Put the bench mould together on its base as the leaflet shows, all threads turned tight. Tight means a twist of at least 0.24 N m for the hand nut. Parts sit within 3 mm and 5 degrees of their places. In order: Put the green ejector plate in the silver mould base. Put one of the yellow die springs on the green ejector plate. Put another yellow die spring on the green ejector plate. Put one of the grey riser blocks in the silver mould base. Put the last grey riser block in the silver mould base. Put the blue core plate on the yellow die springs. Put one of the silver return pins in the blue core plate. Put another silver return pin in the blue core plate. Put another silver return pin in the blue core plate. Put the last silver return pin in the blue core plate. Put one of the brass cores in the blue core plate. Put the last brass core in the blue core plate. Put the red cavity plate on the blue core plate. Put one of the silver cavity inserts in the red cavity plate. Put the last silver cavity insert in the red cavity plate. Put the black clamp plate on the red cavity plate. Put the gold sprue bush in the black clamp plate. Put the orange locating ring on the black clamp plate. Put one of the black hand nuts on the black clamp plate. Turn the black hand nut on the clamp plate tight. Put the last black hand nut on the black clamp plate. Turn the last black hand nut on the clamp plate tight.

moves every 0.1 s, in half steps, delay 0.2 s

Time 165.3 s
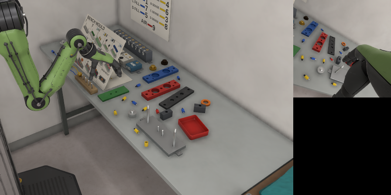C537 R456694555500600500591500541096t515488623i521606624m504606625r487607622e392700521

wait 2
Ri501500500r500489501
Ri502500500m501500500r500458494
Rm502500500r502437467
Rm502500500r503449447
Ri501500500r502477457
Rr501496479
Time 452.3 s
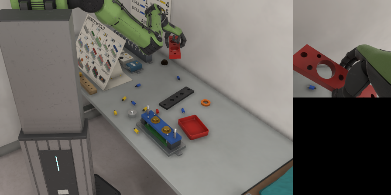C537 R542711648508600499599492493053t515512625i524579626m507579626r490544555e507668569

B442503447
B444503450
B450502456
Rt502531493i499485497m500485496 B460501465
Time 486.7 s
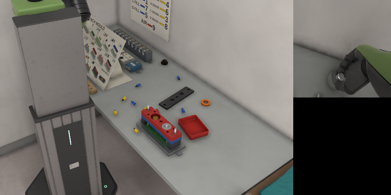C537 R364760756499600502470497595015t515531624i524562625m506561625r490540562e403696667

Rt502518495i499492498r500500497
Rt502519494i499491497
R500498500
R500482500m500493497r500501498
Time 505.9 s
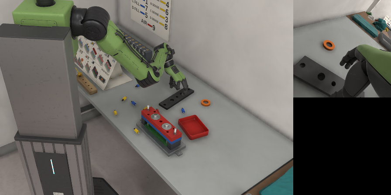C537 R544756614503600498571497430071t515504624i524590626m507590625r490540566e502701562

hold
hold
hold
R500504500
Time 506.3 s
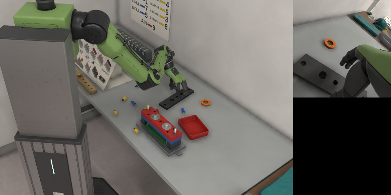C537 R544756614503600498571497430071t515504624i524590626m507590625r490540566e503702562

R497522495508498496500
R497538491513498493500
R497540491509500497500
R499530496
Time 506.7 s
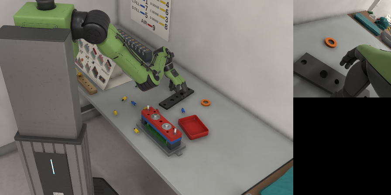C537 R543761613505600503572498430071t515504624i524590626m507590625r490540566e502703559

R500518500501500503500
hold
hold
Rt500504500i500496500m500496501
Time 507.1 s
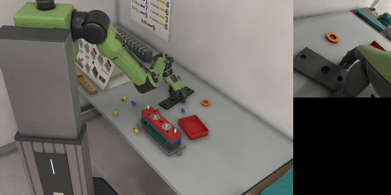C537 R543765613505600505572500430071t515504624i524590626m506590625r490540566e501704559

Rt500512500i500489500m500488501
Ri500489500m500488500
Rt500501500i499500500m500499500
Rt501511499i499498500m500499499r500500499
Rt502529495i498488499m499491498r500500497
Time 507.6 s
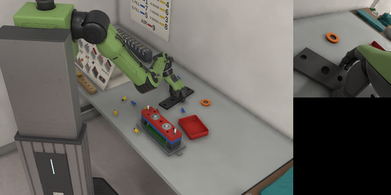C537 R543765613505600505572500430055t515511625i524581626m507581626r490540566e501704559

R500502500t504544487i498479497m499481495
Ri498478496m499480494r500500497
Rt504545484i498473494m499475493r500500497
hold
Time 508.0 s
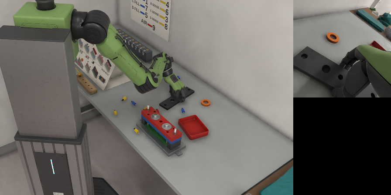C537 R543765613505600505572500430052t515515624i523582626m506582625r490541562e501704559

Rt504542486i499474495m500476494r500500497
Rt503537489i499478496m500480495r500501497
Rt502530492i499482497m500484496
R499498502500500500500t501523495i499486498m500488498r500501497
